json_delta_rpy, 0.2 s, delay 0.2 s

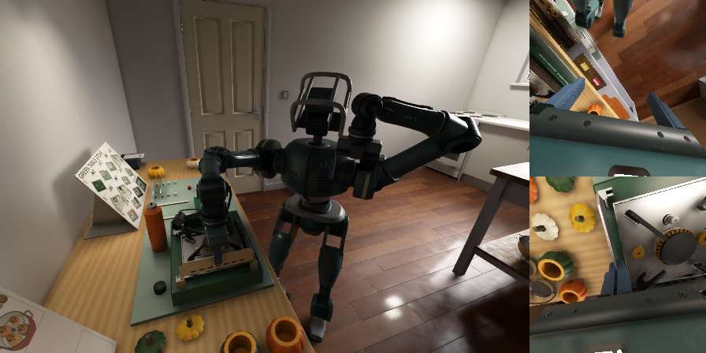R 591 -118 144, 0 0 -100, -71 -70 0, 2. L 309 171 327, 0 0 -100, 0 100 0, 110. Base. Camera 991 194 618, -83 -37 -42, -42 91 2

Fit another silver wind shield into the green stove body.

{"right": {"position": {"x": 0.2, "y": 0.1, "z": -2.7}, "grip": 0.00}}
